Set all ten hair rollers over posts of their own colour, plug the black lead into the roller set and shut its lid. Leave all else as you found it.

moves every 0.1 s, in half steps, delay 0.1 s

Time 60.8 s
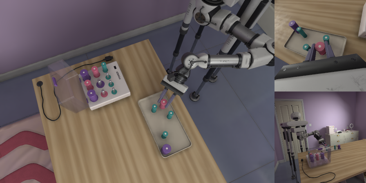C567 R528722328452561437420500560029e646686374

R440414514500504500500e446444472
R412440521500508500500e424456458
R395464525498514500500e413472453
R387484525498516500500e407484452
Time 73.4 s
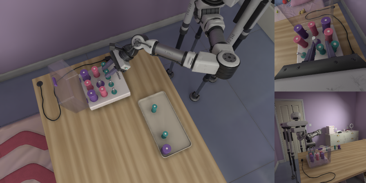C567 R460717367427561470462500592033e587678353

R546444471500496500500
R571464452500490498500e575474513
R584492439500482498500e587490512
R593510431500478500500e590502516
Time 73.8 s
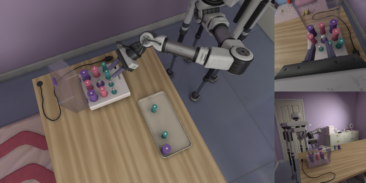C567 R471708360429561466457500590033e597673355

R592516429500476500500e588512516
R595516430500476500500e585514521
R595516430500476500500e582512526
R595518430500478500500e581512530
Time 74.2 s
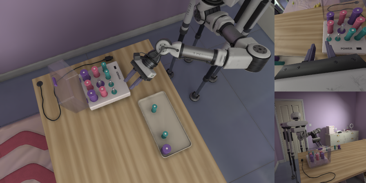C567 R491711345435561454442500582033e616674359

R593520431500480500500e576514533
R591522431500478500500
R584522437500476500500
R563518454500480500500
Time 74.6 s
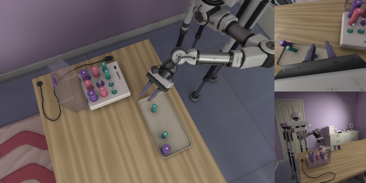C567 R510716331443561445430500572033e632678365

R540514470500486498500
R521508485
hold
hold
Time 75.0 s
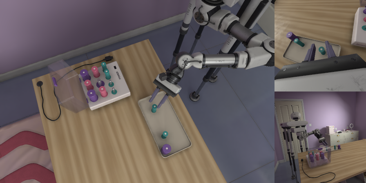C567 R518718326448561440424500566033e638680369

hold
R499510494
R498520490
R498538492e497516495
R499548496
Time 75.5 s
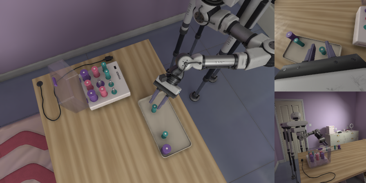C567 R518720325448561440424500566033e638682368

R500544498
R500532500
R500520500
R500508500
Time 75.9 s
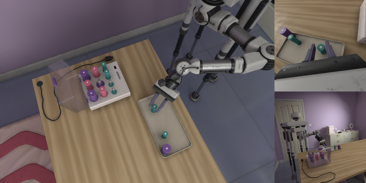C567 R518729324448561440424500566033e638686367

R500504500
hold
R500500500500500500467
R500500500
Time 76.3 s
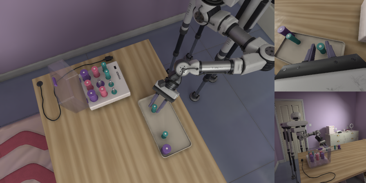C567 R518730324448561440424500566033e638687367

hold
hold
hold
hold
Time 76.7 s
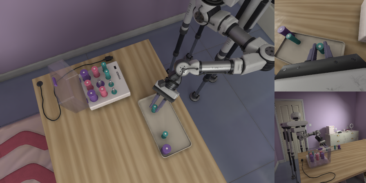C567 R518730324448561440424500566022e638688367

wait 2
R500484500
R500462500
R500428500e500450508
R495404503e498434511
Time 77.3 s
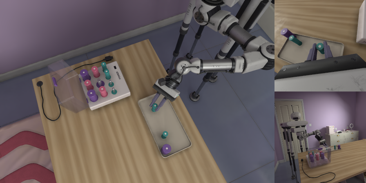C567 R518725324448561440425500566022e638685367

R473400517500502500500e478434501
R448412533500506500500e458444489
R421438549500516500500e444460478
R407462559500524500500e436472474
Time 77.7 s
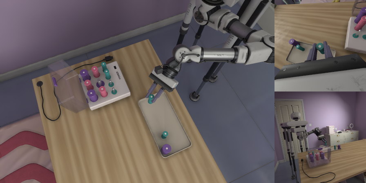C567 R510705329447561442426500568022e633672367

R398482565500528502500
R396490566500528502500
R397494568500528500500
R399494567500528500500
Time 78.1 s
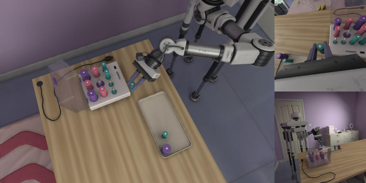C567 R489701342436561454441500581022e619669361

R401494567500528500500e417494480
R408494561500526502500e421496486
R429494548500520502500
R454496531500514500500
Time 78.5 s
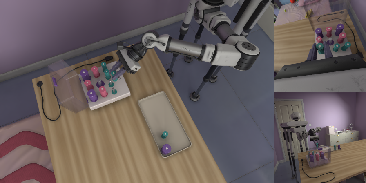C567 R469700355428561467458500591022e601668357

R477498514
hold
R500500500
hold
hold
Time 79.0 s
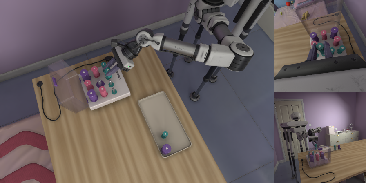C567 R465700358427561470461500592022e595668356

R500500500
R500502500
R499514496
R499528494
R499538494
R499544496
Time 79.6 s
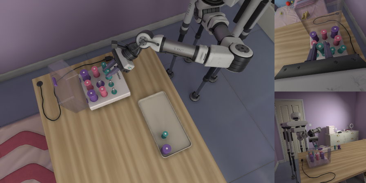C567 R464703357427561470461500592022e595670355

R500552498
R498556500
R499552502
R499540502
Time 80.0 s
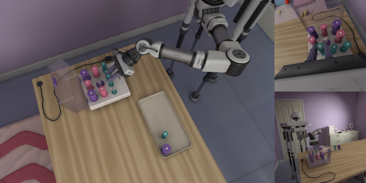C567 R464713357427561469461500592022e595676354

R500524502
R500512500500502502511
R500506500
hold
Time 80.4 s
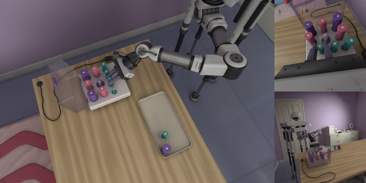C567 R464719357427561469462500592022e595679353

hold
hold
hold
hold
R500484500e499482504
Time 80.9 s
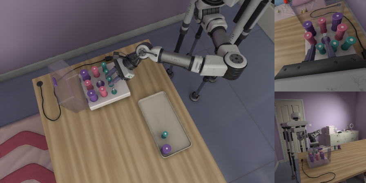C567 R464719357427561470462500592033e595680353

R504468499500500500513
R517448486500498500500
R533442467500496500500
R552458442500492500500
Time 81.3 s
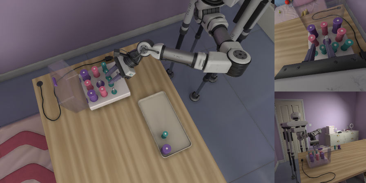C567 R466712355427561469461500592033e597676354

R564484423500486500500
R570502412500482500500e567504513
R570508412498482500500e563506514
R570510412499482502500e557508515
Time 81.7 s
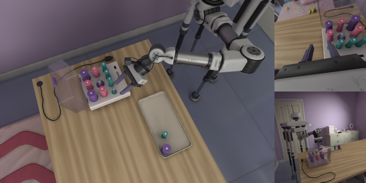C567 R480708339430561462452500588046e609674357

R570510412499480502500
R570510412498480500500
R570510412500480500500
R570510412500480500500
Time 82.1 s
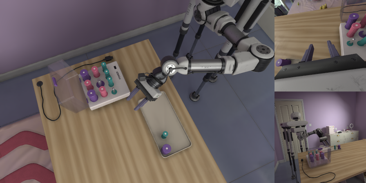C567 R495711321436559452440500580046e621676360

R570510412499480502500e534510515
R570510414499482502500
R572510413498482500500
R570510414498482500500
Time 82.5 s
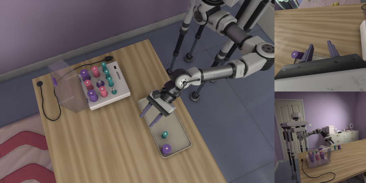C567 R509713303442559444430500571046e629679363

R568512414498482500500
R569516416498482500500e516512507
R564518421499482502500e509508504
R548516441500484502500e504510501
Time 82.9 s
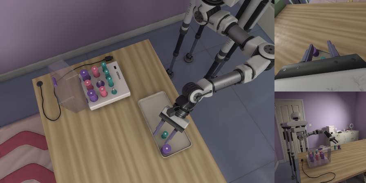C567 R524716285450558436422500562046e633682365

R531512464500488500500
R512506483
R504502493
hold
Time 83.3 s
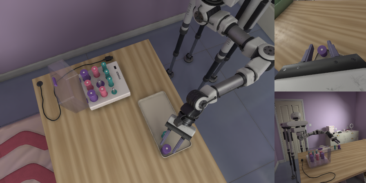C567 R530718278454557432417500556046e634684365

hold
R501508494
R499520488
R498538490
R499548494
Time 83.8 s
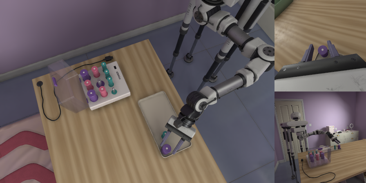C567 R530720277454558433417500556046e633685364

R500544498
R500534498
R500518500
R500510500
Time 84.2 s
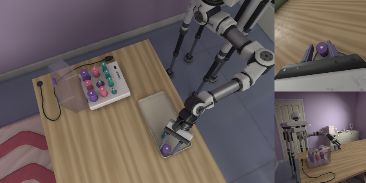C567 R529729276454558433417500556046e633691364

hold
hold
R500500500500500500460
R500500500500500500460
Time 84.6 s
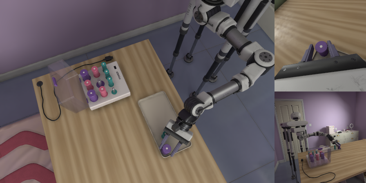C567 R529730276454558433417500556046e633692364

R500500500500500500460
R500500500500500500460
R500500500500500500490
R500500500500500500490
R500500500500500500490
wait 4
R500486500
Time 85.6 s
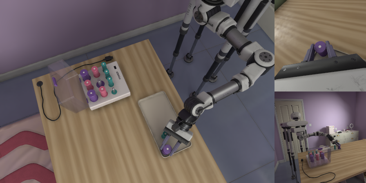C567 R529730276454557432417500556036e633692364

R500466500
R500436500e499454504
R499412502
R485402516
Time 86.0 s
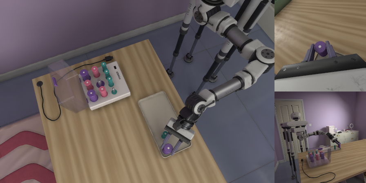C567 R529721276454557432417500556036e633687364

R470410532
R449434553500508500500
R434458569500514500500
R426478577500516500500e480478494
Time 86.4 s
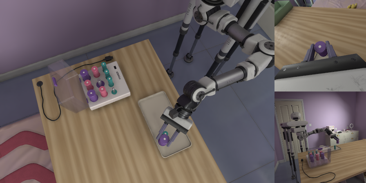C567 R522704284451558434419500559036e630677365

R424488580500516500500e475482491
R423494582500518500500e473488490
R423498582500518500500e471492488
R423498582500518500500e464494486
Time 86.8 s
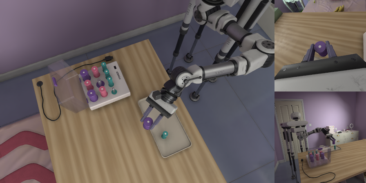C567 R506702301444557440427500569036e626673363

R423498582500518500500e459494485
R423498582500516502500e456492486
R423496582500516502500
R423496584500518500500
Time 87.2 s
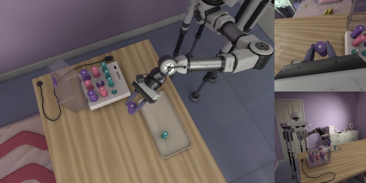C567 R489701318437557447436500577036e617672360

R423496582500518500500
R425496581500518500500
R425498581500518500500e438490490
R425496583500518500500e435488493
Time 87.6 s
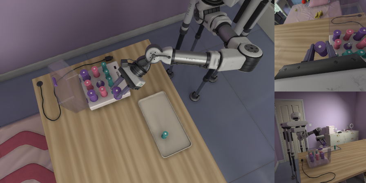C567 R473700335431557456446500584036e606671357

R425496581500518500500e429494494
R426496579500518500500e429498496
R431496574500516502500e434496499
R448496558500512502500
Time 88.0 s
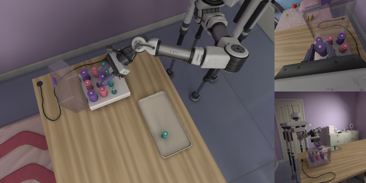C567 R457700351426557465457500590036e591669355

R468498536500508500500
R486500518
R495500505
hold
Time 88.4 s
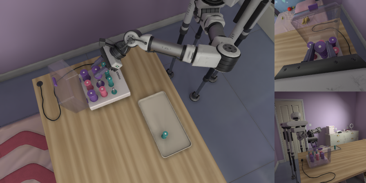C567 R451700358424557469462500592036e583668355

R500500500
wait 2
R499514496
R496528493
R496540491
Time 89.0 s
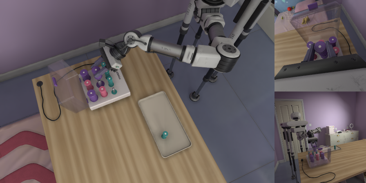C567 R451701358424557469462500592036e583669355

R498546492
R500552498
R500556500
R500552502e497526495
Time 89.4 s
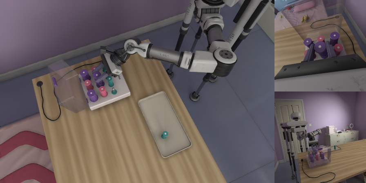C567 R450711357424557469462500592036e583675354

R500542500
R500524500
R500512500500500500511
hold
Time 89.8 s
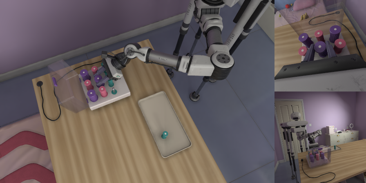C567 R450719357424557469462500592036e582679353

hold
hold
R500500500
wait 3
R500486502
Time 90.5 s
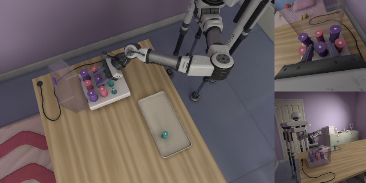C567 R450719357424557469462500592047e582680353

R506468499500500500485
R520448489
R539442474500498500500
R559458455500492500500e563470508
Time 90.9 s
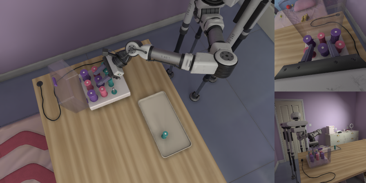C567 R453712356424557468462500592047e584676353

R576484439500486500500e576486507
R584504429502484500500e580498508
R585510426502482500500e578504510
R585512426500482498500e575504513
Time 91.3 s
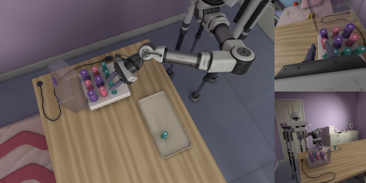C567 R469708343428557462453499588032e599673355

R584512429500482498500e571508514
R584512429500482500500e568508517
R584512429502482500500
R586510428501482498500
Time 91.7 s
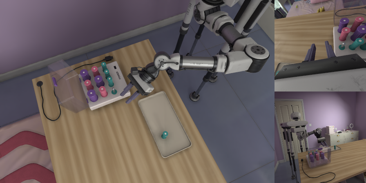C567 R487711328433558453442500581032e614674358

R586510428500482498500
R586510428500482500500e555506524
R584512429500482500500e551504525
R584512429500482500500e547506524
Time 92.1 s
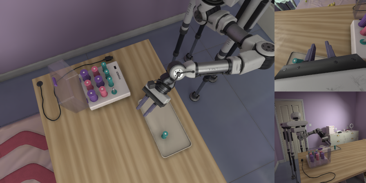C567 R505713313440558445432499573032e627676363

R584514429500484498500e542510523
R582518431501482498500e538512520
R576520437502482500500e531512517
R557516454500486500500
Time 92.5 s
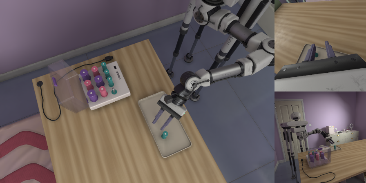C567 R522716299448559438423500564032e636678368

R536512471500490500500
R517506486
hold
R501500498
